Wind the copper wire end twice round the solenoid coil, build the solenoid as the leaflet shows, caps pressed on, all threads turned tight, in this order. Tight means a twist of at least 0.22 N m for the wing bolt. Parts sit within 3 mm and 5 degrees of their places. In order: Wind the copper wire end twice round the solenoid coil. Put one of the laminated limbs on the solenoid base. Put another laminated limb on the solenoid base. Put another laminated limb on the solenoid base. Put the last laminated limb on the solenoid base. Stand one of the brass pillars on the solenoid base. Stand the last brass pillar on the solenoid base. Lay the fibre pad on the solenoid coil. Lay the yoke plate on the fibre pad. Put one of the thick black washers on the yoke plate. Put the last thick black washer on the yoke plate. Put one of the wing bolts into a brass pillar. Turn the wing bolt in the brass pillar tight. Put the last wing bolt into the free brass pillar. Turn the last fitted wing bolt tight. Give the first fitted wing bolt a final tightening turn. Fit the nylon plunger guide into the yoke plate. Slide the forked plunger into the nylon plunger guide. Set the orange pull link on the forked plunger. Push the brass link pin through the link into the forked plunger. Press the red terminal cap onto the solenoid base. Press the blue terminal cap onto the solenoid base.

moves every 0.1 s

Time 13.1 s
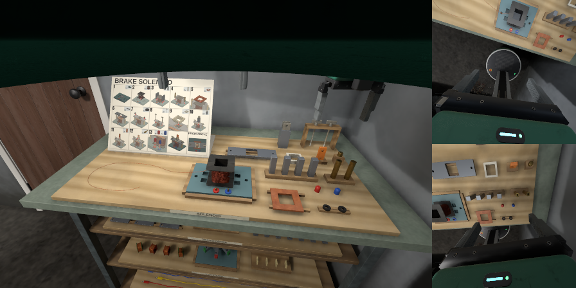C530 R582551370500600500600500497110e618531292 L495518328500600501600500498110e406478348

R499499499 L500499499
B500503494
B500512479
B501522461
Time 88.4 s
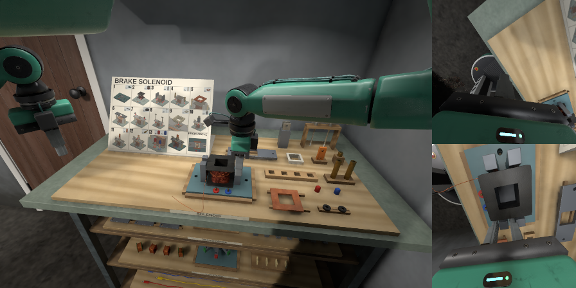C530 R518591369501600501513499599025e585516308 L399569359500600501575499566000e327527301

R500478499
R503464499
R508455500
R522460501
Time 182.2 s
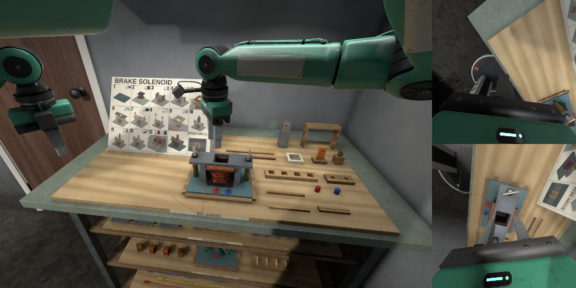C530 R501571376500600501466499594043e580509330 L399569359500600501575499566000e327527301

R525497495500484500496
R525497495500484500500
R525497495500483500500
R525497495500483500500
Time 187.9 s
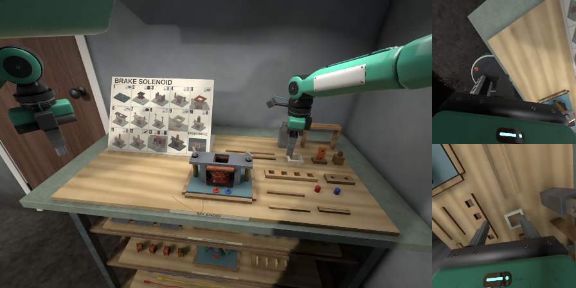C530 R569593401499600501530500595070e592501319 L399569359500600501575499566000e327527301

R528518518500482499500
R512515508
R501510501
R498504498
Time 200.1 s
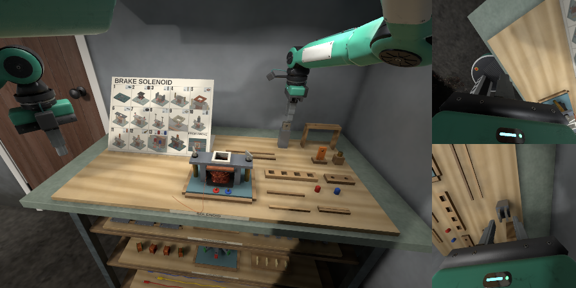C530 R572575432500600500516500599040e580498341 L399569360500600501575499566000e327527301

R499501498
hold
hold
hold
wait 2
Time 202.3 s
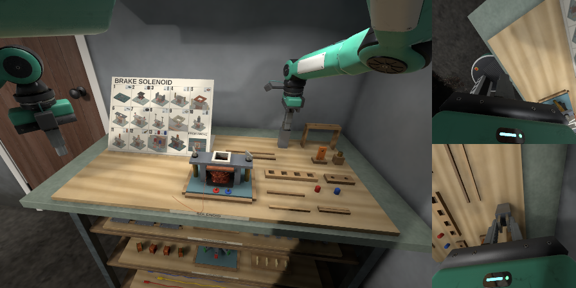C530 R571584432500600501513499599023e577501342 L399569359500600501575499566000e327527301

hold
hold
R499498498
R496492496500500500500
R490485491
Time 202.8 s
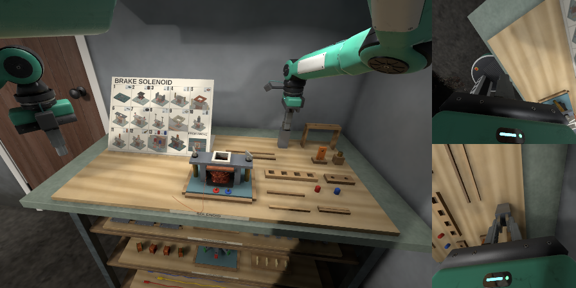C530 R571584431500600500513500599023e578501341 L399569360500600501575499566000e327527301

R479478483
R468474473
R461476467
R460479467
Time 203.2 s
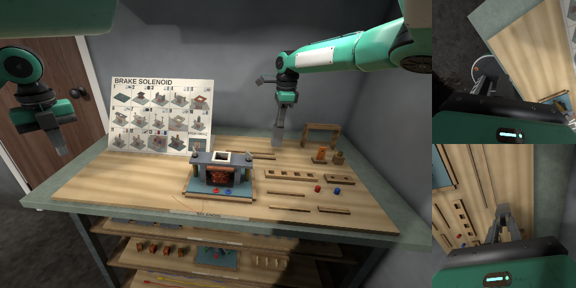C530 R559576421500600500513500599023e585500333 L399569359500600501575499566000e327527301

R461481468
R461480469
R461480469
R460480467e504498494
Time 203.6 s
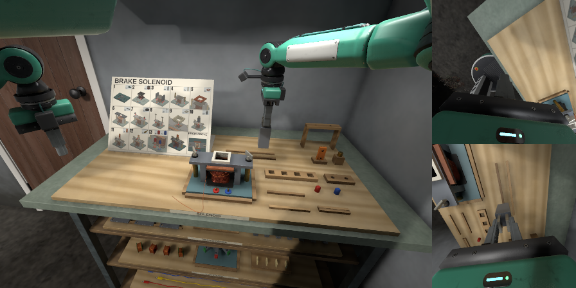C530 R544570408500600500513500599023e589499327 L399569360500600501575499566000e327527301

R461480467e503499496
R461480468e500502498
R461480468e498504500
R460480469e496505502
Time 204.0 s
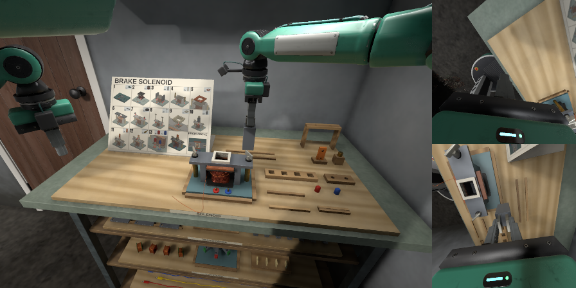C530 R526562392501600500513500599023e590499326 L399569359500600501575499566000e327527301

R460481468e493507504
R461481468e491509505
R464484470e490511506
R469489475500500501500e489511506
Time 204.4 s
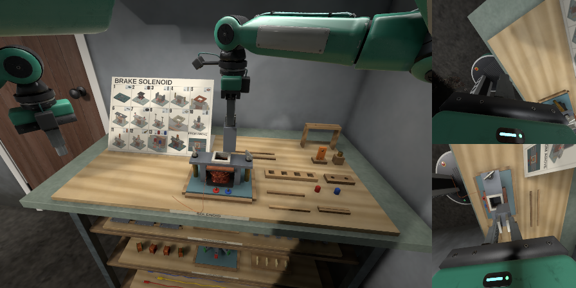C530 R509556379500600500513500599023e586503327 L399569359500600501575499566000e327527301

R482498485e492508503
R494505494e496505500
R500504499e499502500
R500499500e499500502
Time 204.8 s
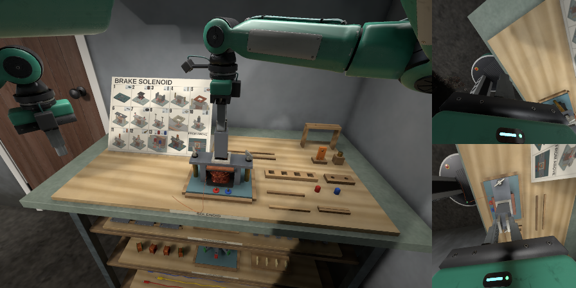C530 R505558375500600500513500599023e584506327 L399569360500600501575499566000e327527301

Re499499502
hold
hold
hold
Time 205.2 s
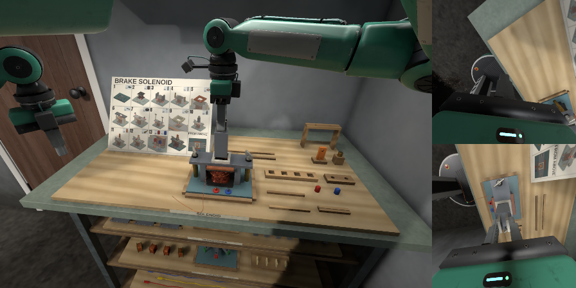C530 R505558375500600500513500599023e584506327 L399569359500600501575499566000e327526301

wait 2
R501499499500501500500
R501501498
R501502498
R500502498
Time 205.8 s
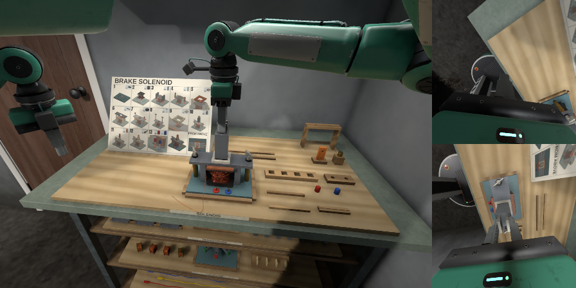C530 R505559375500600500514500599023e584506326 L399569360500600501575499566000e327526301

hold
hold
hold
R499505499
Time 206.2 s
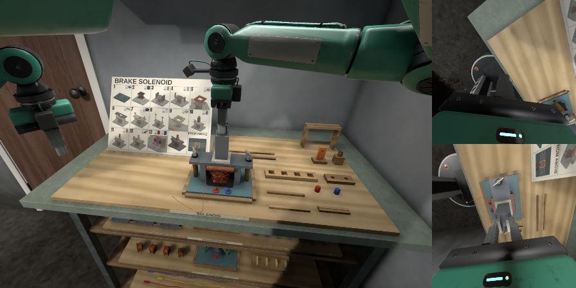C530 R505561375500600500514500599023e584506326 L399569360500600501575499566000e327526301

R499514499
R499512498
R499504498
hold
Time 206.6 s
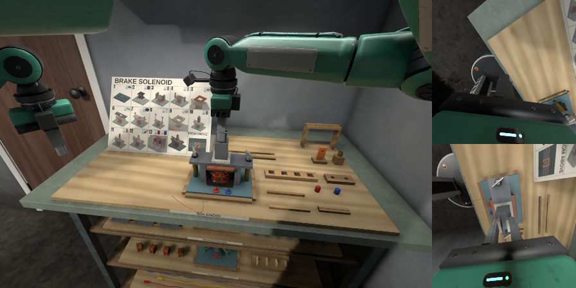C530 R505566375500600500514500599023e584508325 L399569360500600501575499566000e327526301

hold
hold
R500503499
R500511499
R500516498
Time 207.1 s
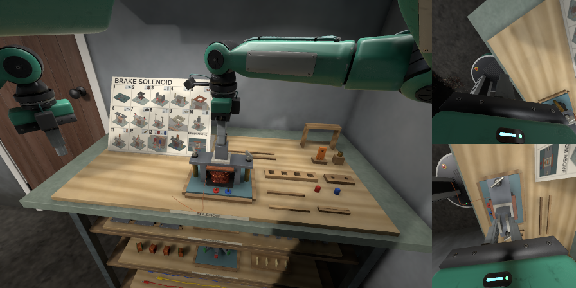C530 R505570375500600500514500599023e583509325 L399569360500600501575499566000e327526301

R499517499
R499513499
R499506498
R500500498
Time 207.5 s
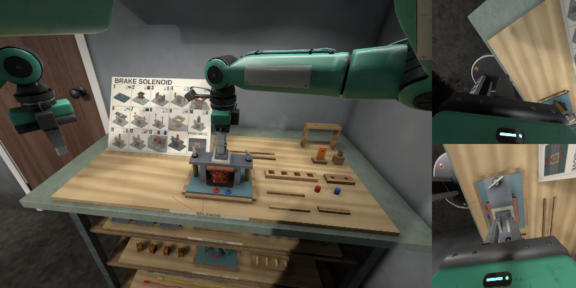C530 R505576375500600500514500599023e582511324 L399569360500600501575499566000e327526301

hold
hold
R500496499 L500498499
hold
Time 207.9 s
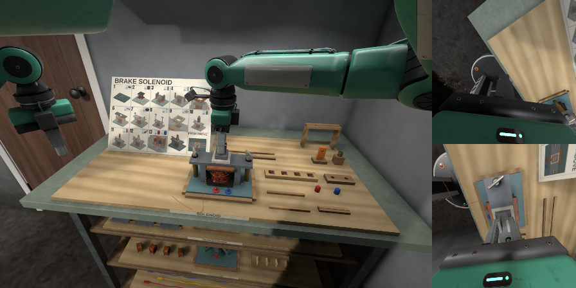C530 R505576375500600500514500599023e582511324 L399569360500600501575499566000e327526301

hold
hold
R499499499501500500511
hold
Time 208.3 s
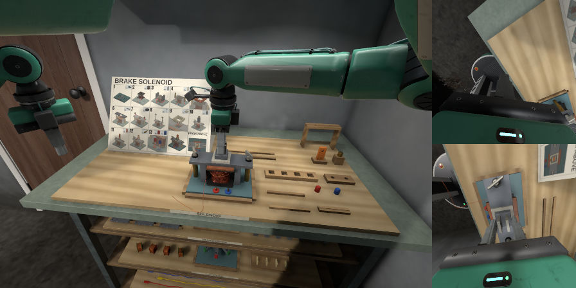C530 R505576375500600501514499599034e582511324 L399569359500600501575499566000e327526301

hold
hold
R500497499
R500488498
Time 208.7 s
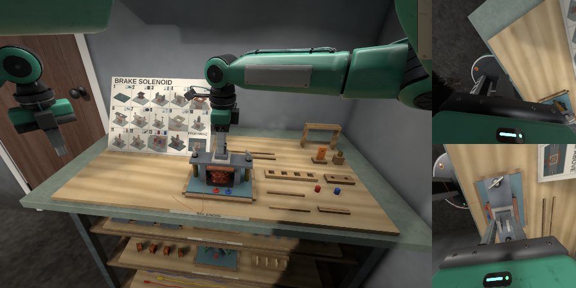C530 R505575375500600501514499599034e582511324 L399569360500600501575499566000e327526301

R501476498
R503462499
R511457502
R526467507
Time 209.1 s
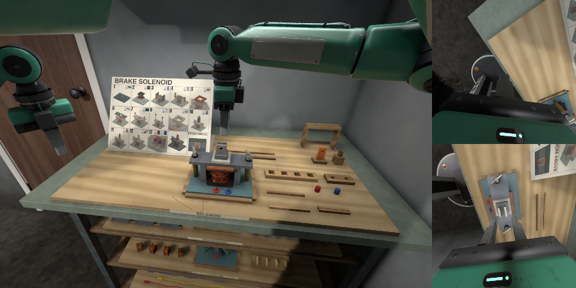C530 R507561375500600501514499599034e586506325 L399569359500600501575499566000e327526301

R539483511499500500497
R545499512499500500497
R548511512
R548515512
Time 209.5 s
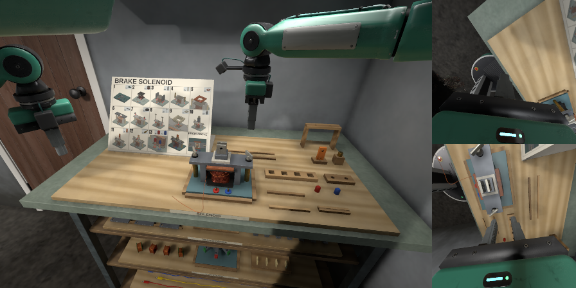C530 R528560382499600500514500599031e595496319 L399569359500600501575499566000e327526301

R547515513
R547515513
R547515513
R547515513
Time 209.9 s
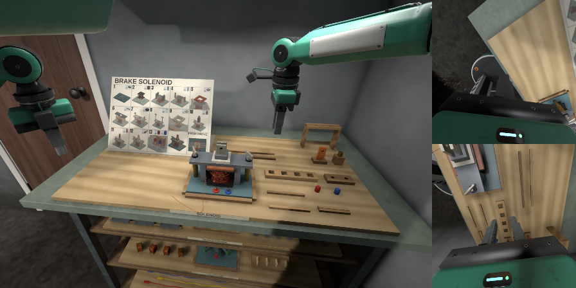C530 R547567388499600500514500599031e600490314 L399569359500600501575499566000e327526301

R547515512501500500497
R547515512
R547515513
R547515513500500499500
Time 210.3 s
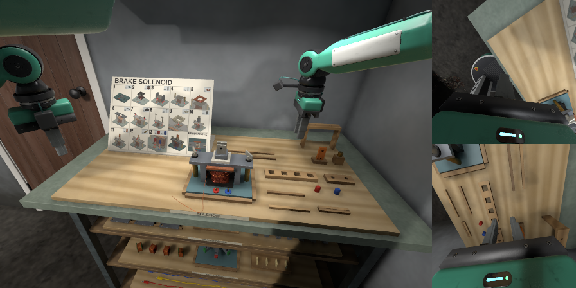C530 R571575395499600500514500599028e601488312 L399569359500600501575499566000e327526301

R547515513
R546515513
R544514512
R541515511501500499497
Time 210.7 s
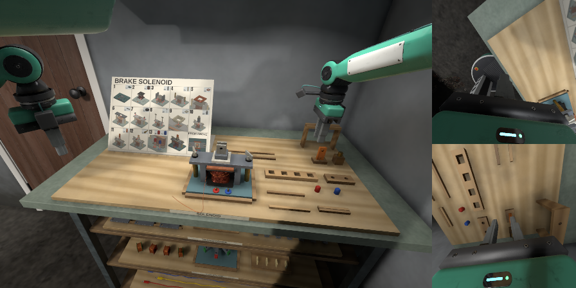C530 R592582401499600500514500599028e600490314 L399569360500600501575499566000e327526301

R531515509
R515513504
R503509500
R499504498
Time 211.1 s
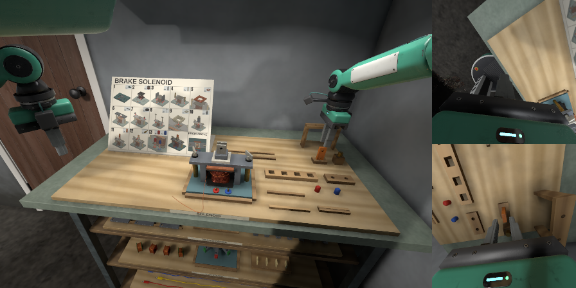C530 R598588403500600500514500599025e597494317 L399569360500600501575499566000e327526301

hold
hold
R499499499
hold
hold
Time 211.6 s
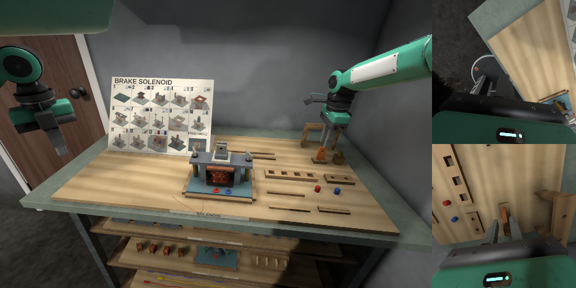C530 R598588403500600501514499599025e597494317 L399569359500600501575499566000e327526301

R498499500
hold
R499499499
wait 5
R498507500500499500500
